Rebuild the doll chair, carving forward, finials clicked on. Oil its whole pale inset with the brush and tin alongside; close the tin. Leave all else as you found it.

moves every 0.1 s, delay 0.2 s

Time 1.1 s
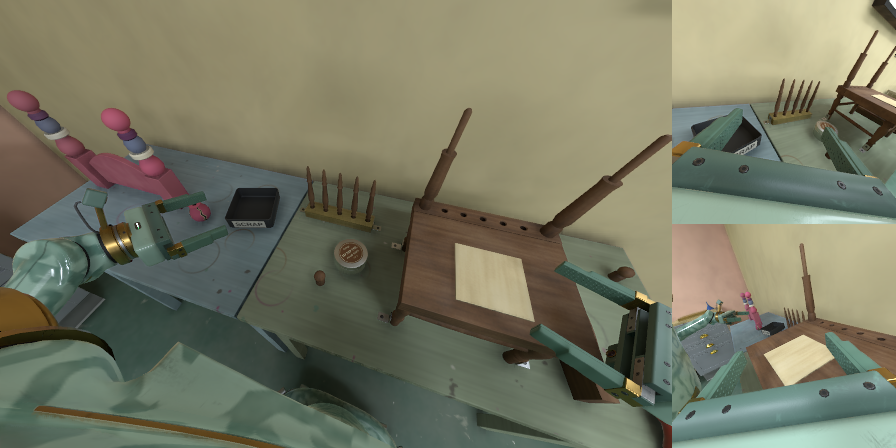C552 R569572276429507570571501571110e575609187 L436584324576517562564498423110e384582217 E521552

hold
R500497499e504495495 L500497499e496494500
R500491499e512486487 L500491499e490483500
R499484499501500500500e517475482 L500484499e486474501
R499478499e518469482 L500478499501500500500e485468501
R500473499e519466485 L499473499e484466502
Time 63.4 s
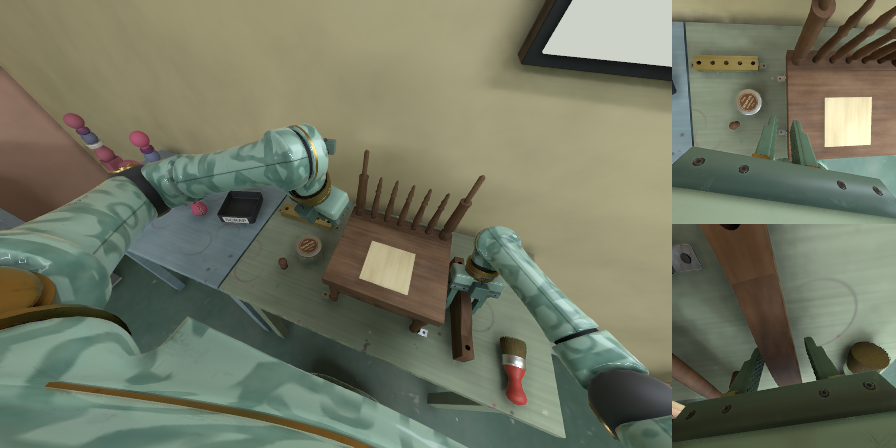C552 R582654297491594466597500475056e595591244 L494595329519594529583500444019e415565317 E521552

R500499500500500500460
R500499500500500500460
R500500500500500500465
hold
hold
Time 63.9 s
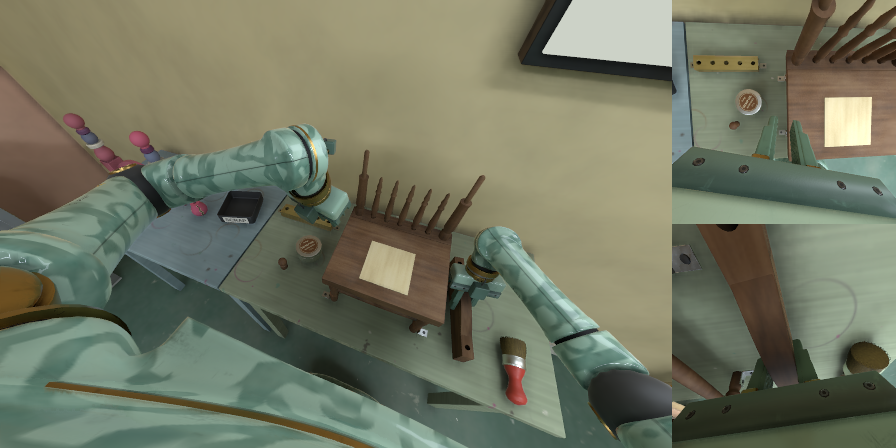C552 R582654297491594466597500475026e595591245 L494595329519594529583500444019e415565317 E521552

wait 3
R500490499
R500480499500501500500
R503469500501504499500e513491497
R505462500501508499500
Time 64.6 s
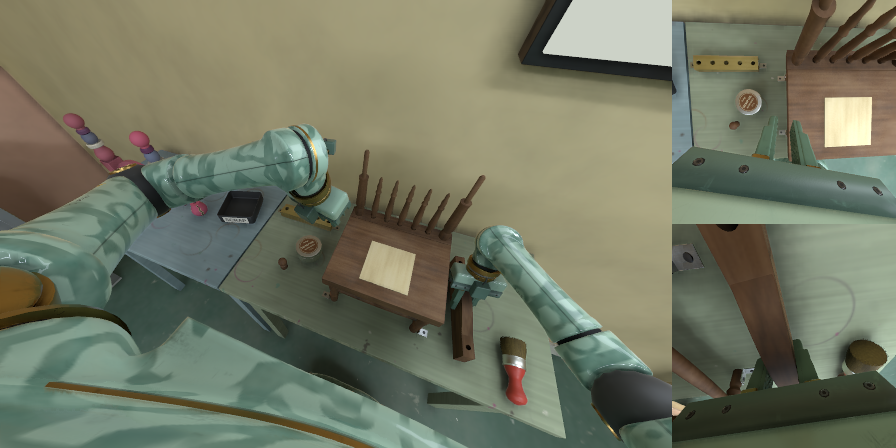C552 R582650297491594467597500474026e597590244 L494595328519594529583500444019e415565317 E521552

R507456500502513498500
R507452500502517498500
R504449500502518498500
R500449500502518498500
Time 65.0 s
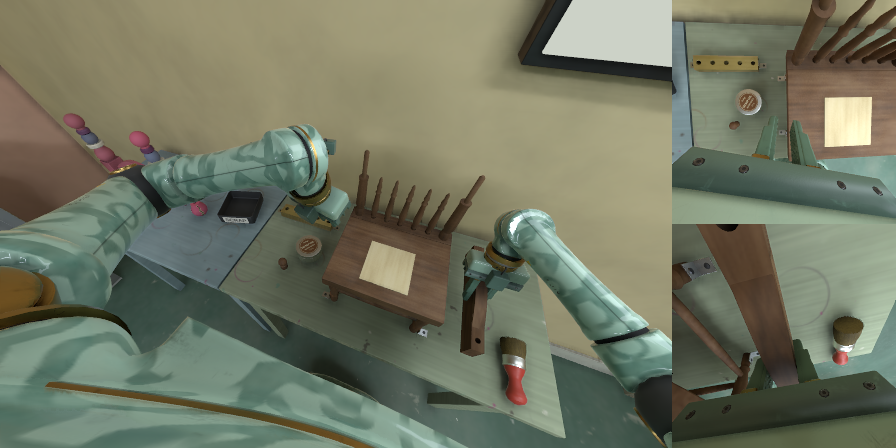C552 R585633297489595472590498457026e606582242 L494595329519594529583500444019e415566317 E521552

R495449501502518498500
R492450503502519498500
R489450504501519499500
R486451505501519500500e509471508
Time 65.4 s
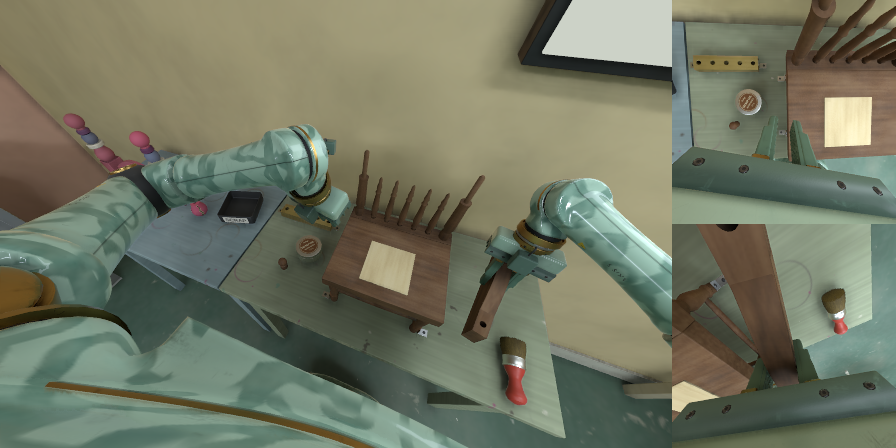C552 R583612298485597479576498435026e616568242 L494595329519594529583500444019e415566317 E521552

R483452507502519500500
R481453509502519500500
R479455510501518500500
R477457512501518500500
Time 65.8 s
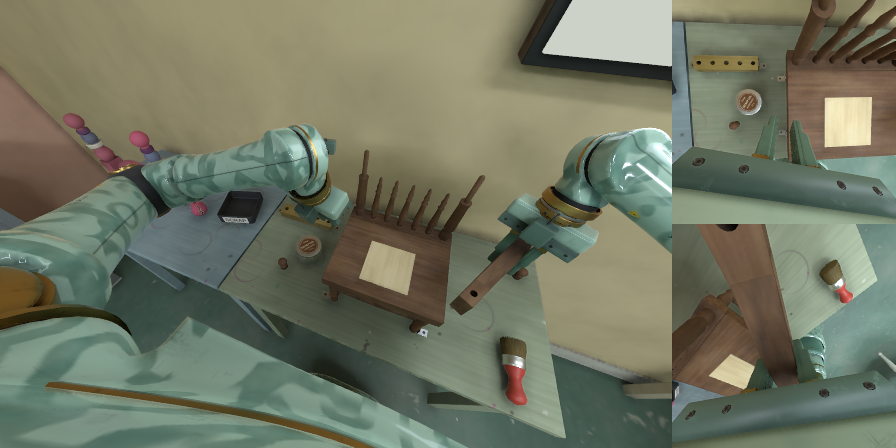C552 R577592301481597487554499416026e619556246 L494595329519594529583500444019e415565317 E521552

R475460515501518501500
R474462516501519501500
R473464518501519502500
R473466521501518502500
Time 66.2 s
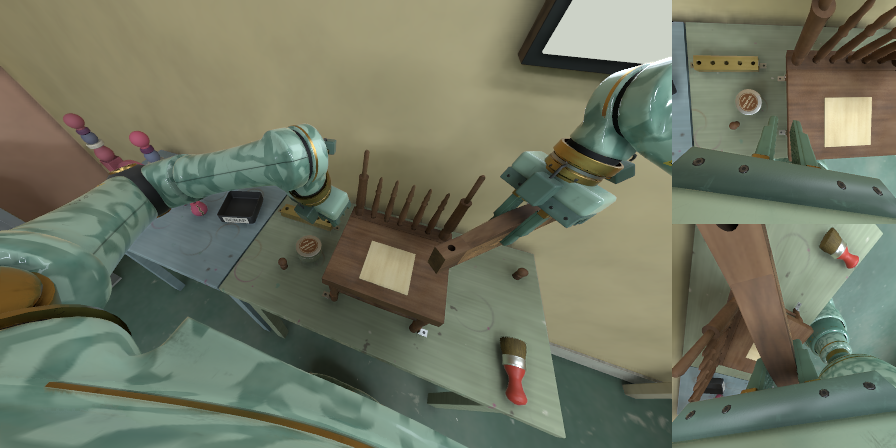C552 R566575307477597494530501404026e617543253 L494595329519594529583500444019e415565317 E521552

R472470524501518502500e482482521
R472473527501518502500
R472476530501518503500
R473479532500518504500
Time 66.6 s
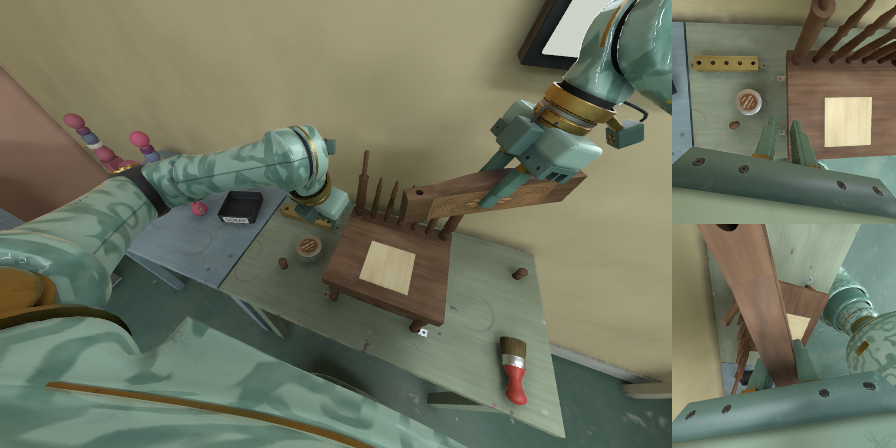C552 R554562317474596501503502400026e609534262 L494595329519594529583500444019e415566317 E521552

R474483536500518504500
R476487538501518503500
R479492534501515503500
R484496528501512503500
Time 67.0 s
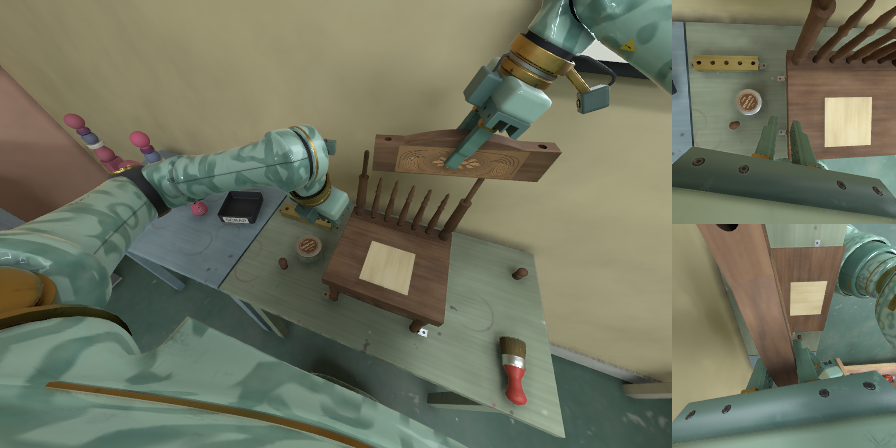C552 R543554332470595508476500403026e597528272 L494595329519594529583500444019e415566317 E521552

R491503518501507502500
R497508509501503501500
R499511502
R500511500
